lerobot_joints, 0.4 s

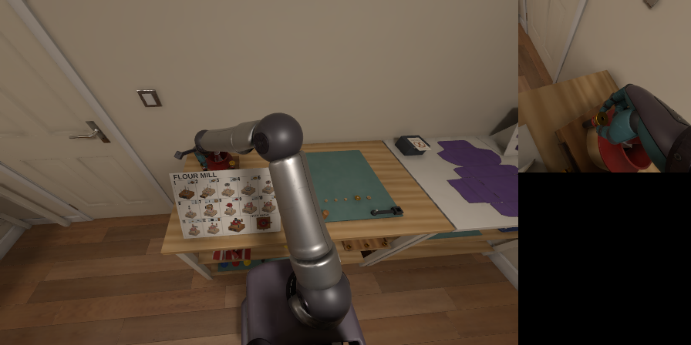R joints -21 45 20 77 -33 26 26, 604 371 158, -1 0 -100, 86 51 -1, 11, tips 11 29 125, 19 65 126, 6 45 69, -10 42 62, -22 41 56. Torso joints 726. Base. Camera 20 150 758, 65 -5 -76, -8 -100 0
{"j1.pos": -20.8, "j2.pos": 45.2, "j3.pos": 20.1, "j4.pos": 77.0, "j5.pos": -33.4, "j6.pos": 25.5, "j7.pos": 26.0, "grip.pos": 11, "thumb_x.pos": 11.1, "thumb_y.pos": 29.4, "thumb_z.pos": 124.7, "index_x.pos": 18.9, "index_y.pos": 65.1, "index_z.pos": 125.6, "middle_x.pos": 6.4, "middle_y.pos": 45.0, "middle_z.pos": 69.3, "ring_x.pos": -10.2, "ring_y.pos": 41.6, "ring_z.pos": 61.6, "little_x.pos": -21.5, "little_y.pos": 40.8, "little_z.pos": 55.6, "t1.pos": 726.4, "forward.pos": 0.0, "left.pos": 0.0, "turn_left.pos": 0.0}

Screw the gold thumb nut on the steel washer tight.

{"j1.pos": -20.9, "j2.pos": 45.1, "j3.pos": 20.0, "j4.pos": 77.0, "j5.pos": -33.4, "j6.pos": 25.6, "j7.pos": 26.1, "grip.pos": 17, "thumb_x.pos": 16.4, "thumb_y.pos": 25.2, "thumb_z.pos": 124.7, "index_x.pos": 14.5, "index_y.pos": 70.2, "index_z.pos": 125.4, "middle_x.pos": 6.4, "middle_y.pos": 44.9, "middle_z.pos": 68.4, "ring_x.pos": -10.3, "ring_y.pos": 41.5, "ring_z.pos": 60.9, "little_x.pos": -21.5, "little_y.pos": 40.8, "little_z.pos": 55.2, "t1.pos": 726.4, "forward.pos": 0.0, "left.pos": -0.1, "turn_left.pos": 0.0}
